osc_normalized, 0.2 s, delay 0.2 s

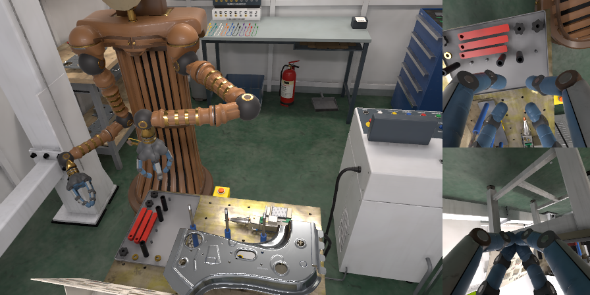R 467 -280 -6, 58 58 -58, -7 74 67, 6, tips 0 -14 178, 11 -2 179, 1 11 178, -11 -1 179. L 505 155 279, 0 1 -100, -86 -51 -1, 50, tips 0 34 179, 35 0 179, 0 -35 179, -35 0 179. Base. Camera 1513 614 1233, -78 -12 -62, -12 99 -5

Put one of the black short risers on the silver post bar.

[0.000, 0.000, 0.000, 0.000, 0.000, 0.000, 1.00, 0.000, 0.000, 0.000, 0.000, 0.000, 0.000, 0.000, 0.000, 0.000, 0.000, 0.000, 0.000, -0.014, -0.011, -0.310, 0.000, 0.000, 0.000, 0.49, 0.000, 0.000, 0.000, 0.000, 0.000, 0.000, 0.000, 0.000, 0.000, 0.000, 0.000, 0.000, 0.000, 0.000, 0.000]
